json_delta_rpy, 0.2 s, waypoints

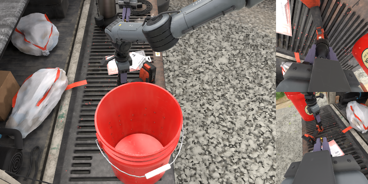R 478 -178 285, 14 86 -50, 99 -16 0, 9. L 494 118 161, 5 4 -100, -29 96 2, 42. Base. Camera 414 937 1069, 0 -62 -78, -100 1 -1

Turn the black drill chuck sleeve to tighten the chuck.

{"right": {"position": {"x": 0.0, "y": -0.3, "z": 0.2}, "grip": 0.00}, "left": {"position": {"x": 0.1, "y": -0.1, "z": 0.0}, "rotation": {"roll": 0.8, "pitch": 1.2, "yaw": -25.8}, "grip": 0.34}, "base": {"forward": 0.1, "left": -0.1, "turn_left": 0.0}}
